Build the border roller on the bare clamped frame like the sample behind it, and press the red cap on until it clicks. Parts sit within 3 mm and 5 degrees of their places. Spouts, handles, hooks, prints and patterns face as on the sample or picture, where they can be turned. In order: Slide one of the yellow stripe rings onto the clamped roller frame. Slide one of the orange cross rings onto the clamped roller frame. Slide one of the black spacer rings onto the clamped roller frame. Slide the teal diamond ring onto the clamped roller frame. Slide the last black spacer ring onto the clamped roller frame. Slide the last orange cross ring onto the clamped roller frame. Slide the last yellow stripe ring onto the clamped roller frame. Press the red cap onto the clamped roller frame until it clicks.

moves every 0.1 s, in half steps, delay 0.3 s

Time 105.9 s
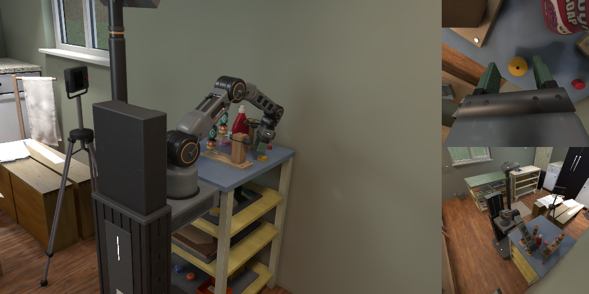C520 R554641633474596497488500599062e513560579

hold
R500500500
hold
hold
R499512498
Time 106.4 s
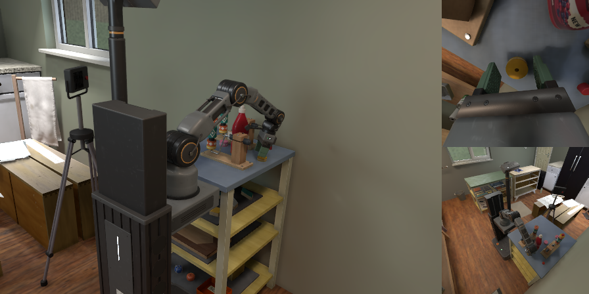C520 R556645634474596497487500599062e515563580

R497524499
R497528499
R500522500
R500514500
hold
hold
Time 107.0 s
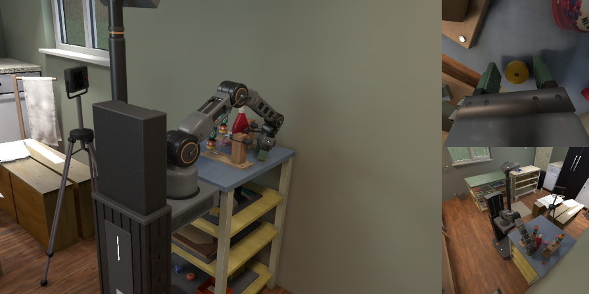C520 R555649634474596496487500599062e516564580

hold
R502500499500500500474
hold
R500500500
hold
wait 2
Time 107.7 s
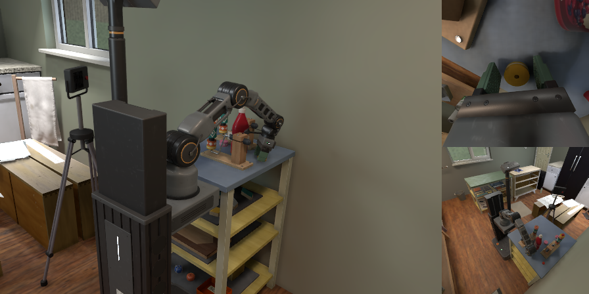C520 R556651633474596497487500599061e516565581

hold
hold
R500486500
R500462500
R495434499
R486410496502504499500
